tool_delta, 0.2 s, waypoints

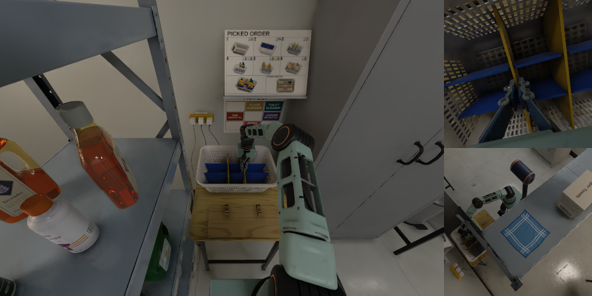R 135 735 671, 1 100 -1, -100 1 0, 4. Base. Head 0 40. Camera 1536, 0 65 76, 100 0 0

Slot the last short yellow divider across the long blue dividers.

R500500503500500500514
